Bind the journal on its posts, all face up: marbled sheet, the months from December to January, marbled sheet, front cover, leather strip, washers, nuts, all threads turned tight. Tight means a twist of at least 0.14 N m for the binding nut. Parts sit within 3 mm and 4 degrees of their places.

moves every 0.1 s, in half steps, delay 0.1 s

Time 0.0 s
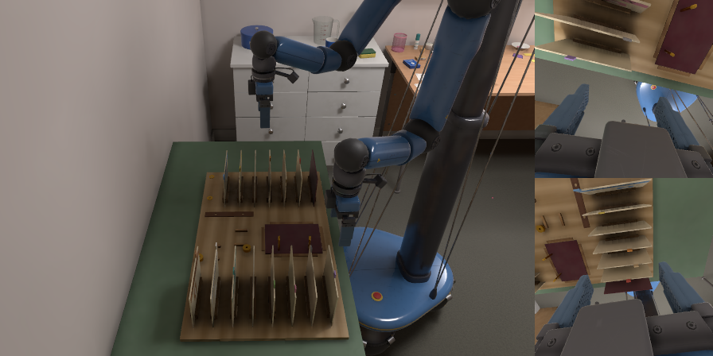C538 R498667537500600500493500600094e560633580 L547693442500600500493500600094e604655494

hold
B502505498
B507517494
R500500497 B513531489
B517541486
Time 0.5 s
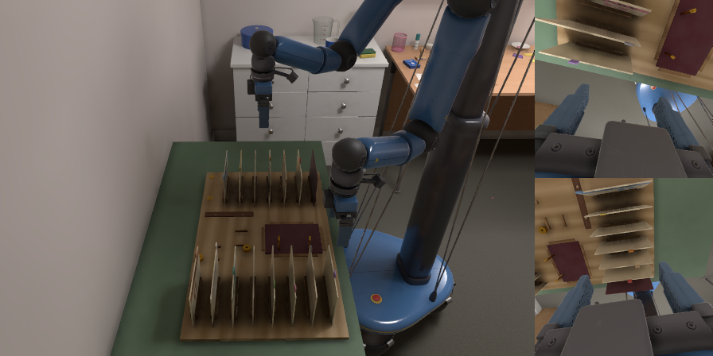C538 R496666536500600499494501600094e560633577 L544692440500600499494501600094e603655491

B518543485
B516537487
B510524492
hold
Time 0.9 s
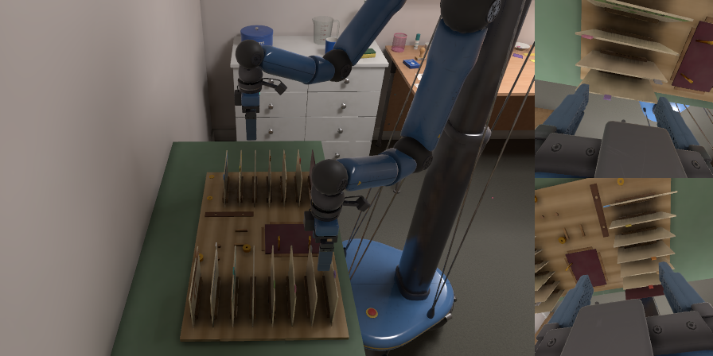C538 R488667520500600501498499600094e554633562 L531695423500600501498499600094e594655474

hold
hold
hold
hold
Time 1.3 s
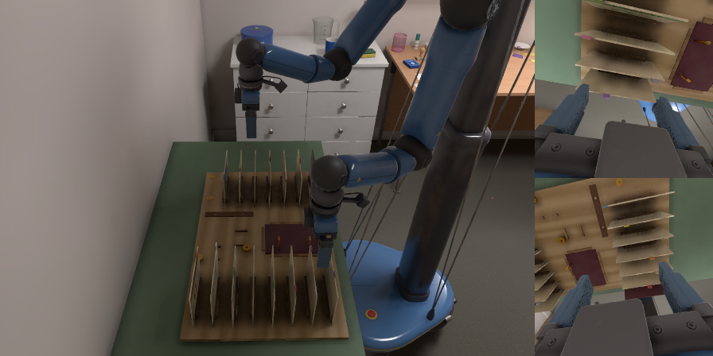C538 R489666524500600499498501600094e553633561 L533692426500600499498501600094e592655473

hold
hold
hold
hold
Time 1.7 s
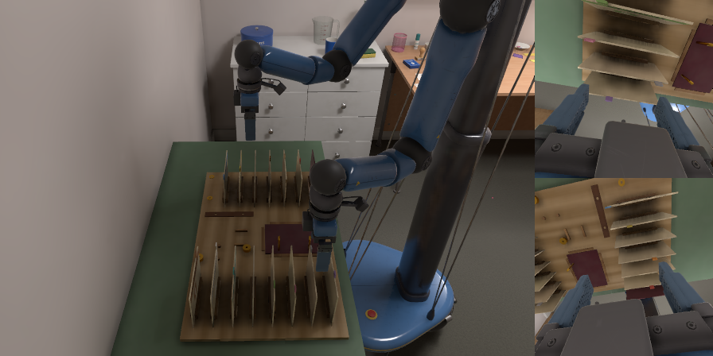C538 R488667520500600500498500600094e553633561 L531694423500600500498500600094e593655473

hold
R497506508497494505460 L487490501495490504460 B500500500
R488516506493484510460 L463486491491478509460
R484526518487466515460 L432474481485462514460
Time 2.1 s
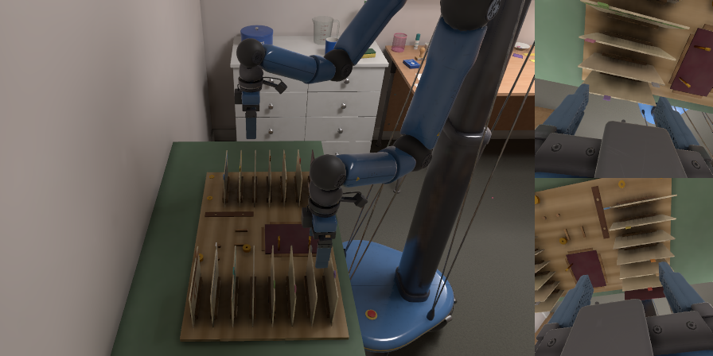C538 R488668523498600498495502600094e554634561 L530692424498600497493502600094e592655472

R483530537482448519500 L407460476479444519500
R492528560479434519460 L393448478475434521500
R498522575479426519460 L390442483474430523460
R505520580479424522472 L390438483471430526460
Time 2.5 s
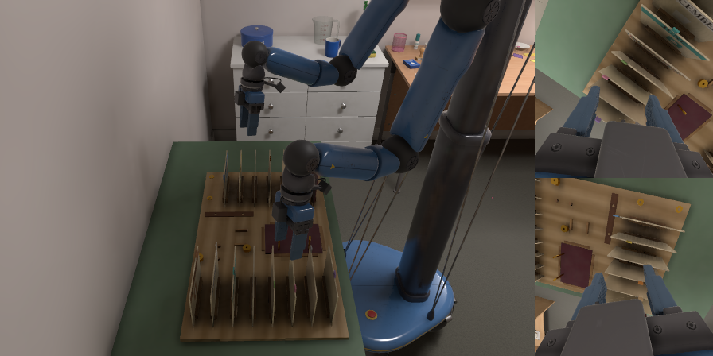C538 R485674532489597481453512588054e560642571 L509683418490597478450514586059e583652469

R507518576479422522500 L390438478473428528500
R511518574482422522500 L393440475473428528500
R510518573482422522500 L394440474473428528500
R510518569482426522500 L400442475473432528500
